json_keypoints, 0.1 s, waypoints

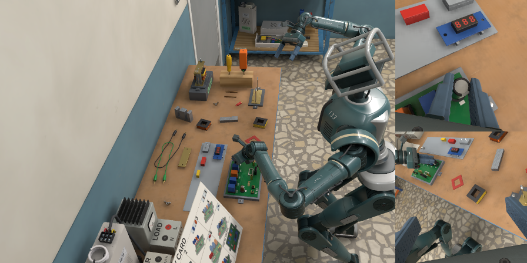R 331 -383 301, 42 67 -62, 62 -71 -34, 110. L 514 98 61, 50 -43 -75, -65 -76 0, 20. Base. Camera 301 1310 1357, 22 -71 -67, -97 -20 -11
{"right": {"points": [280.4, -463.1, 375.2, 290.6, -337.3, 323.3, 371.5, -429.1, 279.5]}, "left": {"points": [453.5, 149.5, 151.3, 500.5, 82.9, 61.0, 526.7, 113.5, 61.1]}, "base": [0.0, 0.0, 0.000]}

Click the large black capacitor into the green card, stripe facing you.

{"right": {"points": [280.4, -463.0, 375.2, 290.5, -337.2, 323.4, 371.5, -429.0, 279.5]}, "left": {"points": [453.2, 150.5, 147.7, 506.5, 91.8, 57.1, 519.6, 107.0, 57.1]}, "base": [0.3, 0.4, 0.000]}
